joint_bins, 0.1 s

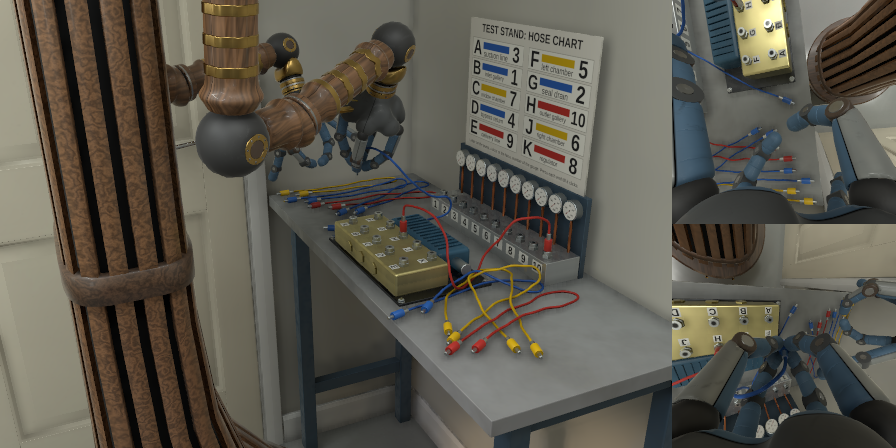R joints 9 -9 -37 116 18 -99 -18, 392 92 1045, -6 42 -90, 66 70 28, 8, tips 0 -14 178, 14 0 178, 0 13 179, -14 1 178. L joints 5 -24 16 121 33 -98 19, 364 262 991, 12 -42 -90, -83 -54 13, 18, tips 0 19 163, 144 0 159, 0 -19 163, -143 0 161. Torso joints 678. Camera -202 -1204 1485, 35 86 -38, 92 -39 -3

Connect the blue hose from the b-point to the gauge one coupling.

125 128 126 129 114 124 134 0 128 128 128 128 128 128 128 128 128 128 128 128 128 127 123 126 118 133 139 24 128 128 128 128 128 128 128 128 128 128 128 128 128
